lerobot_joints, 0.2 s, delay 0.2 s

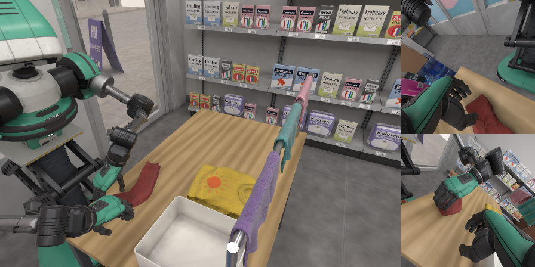R joints 80 42 -60 68 114 -83 -75, 585 -175 98, -1 17 -98, -9 98 17, 35, tips 15 22 124, 21 72 125, 4 72 125, -13 72 121, -27 75 110. L joints 77 12 -65 83 85 -87 -53, 469 -72 59, 6 14 -99, 45 88 15, 43, tips 15 -18 124, 21 -76 125, 4 -76 126, -12 -76 122, -27 -78 109. Torso joints 171. Base. Camera 1003 -428 666, -40 74 -55, 88 47 -2
{"right_j1.pos": 79.9, "right_j2.pos": 41.8, "right_j3.pos": -59.8, "right_j4.pos": 67.6, "right_j5.pos": 114.1, "right_j6.pos": -83.4, "right_j7.pos": -75.0, "right_grip.pos": 37, "right_thumb_x.pos": 14.6, "right_thumb_y.pos": 21.6, "right_thumb_z.pos": 124.1, "right_index_x.pos": 21.2, "right_index_y.pos": 71.6, "right_index_z.pos": 125.3, "right_middle_x.pos": 4.2, "right_middle_y.pos": 71.9, "right_middle_z.pos": 125.3, "right_ring_x.pos": -12.7, "right_ring_y.pos": 72.1, "right_ring_z.pos": 121.5, "right_little_x.pos": -27.0, "right_little_y.pos": 74.7, "right_little_z.pos": 109.5, "left_j1.pos": 76.5, "left_j2.pos": 12.1, "left_j3.pos": -65.2, "left_j4.pos": 82.5, "left_j5.pos": 84.7, "left_j6.pos": -87.2, "left_j7.pos": -53.1, "left_grip.pos": 44, "left_thumb_x.pos": 15.0, "left_thumb_y.pos": -17.9, "left_thumb_z.pos": 124.1, "left_index_x.pos": 21.5, "left_index_y.pos": -75.6, "left_index_z.pos": 125.4, "left_middle_x.pos": 4.3, "left_middle_y.pos": -75.7, "left_middle_z.pos": 125.6, "left_ring_x.pos": -12.4, "left_ring_y.pos": -76.1, "left_ring_z.pos": 121.9, "left_little_x.pos": -27.4, "left_little_y.pos": -78.4, "left_little_z.pos": 109.4, "t1.pos": 171.4, "forward.pos": 0.0, "left.pos": 0.0, "turn_left.pos": 0.0}

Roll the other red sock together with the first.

{"right_j1.pos": 79.9, "right_j2.pos": 41.8, "right_j3.pos": -59.8, "right_j4.pos": 67.7, "right_j5.pos": 114.2, "right_j6.pos": -83.4, "right_j7.pos": -75.0, "right_grip.pos": 36, "right_thumb_x.pos": 14.7, "right_thumb_y.pos": 21.4, "right_thumb_z.pos": 124.1, "right_index_x.pos": 21.1, "right_index_y.pos": 71.7, "right_index_z.pos": 125.2, "right_middle_x.pos": 4.3, "right_middle_y.pos": 71.1, "right_middle_z.pos": 125.2, "right_ring_x.pos": -12.7, "right_ring_y.pos": 71.6, "right_ring_z.pos": 121.4, "right_little_x.pos": -27.1, "right_little_y.pos": 74.9, "right_little_z.pos": 109.5, "left_j1.pos": 76.0, "left_j2.pos": 11.4, "left_j3.pos": -66.3, "left_j4.pos": 81.8, "left_j5.pos": 83.4, "left_j6.pos": -86.6, "left_j7.pos": -53.3, "left_grip.pos": 45, "left_thumb_x.pos": 15.1, "left_thumb_y.pos": -17.6, "left_thumb_z.pos": 124.1, "left_index_x.pos": 21.4, "left_index_y.pos": -75.8, "left_index_z.pos": 125.4, "left_middle_x.pos": 4.3, "left_middle_y.pos": -75.9, "left_middle_z.pos": 125.5, "left_ring_x.pos": -12.3, "left_ring_y.pos": -75.5, "left_ring_z.pos": 121.9, "left_little_x.pos": -27.4, "left_little_y.pos": -78.6, "left_little_z.pos": 109.3, "t1.pos": 171.3, "forward.pos": 0.0, "left.pos": 0.0, "turn_left.pos": 0.0}
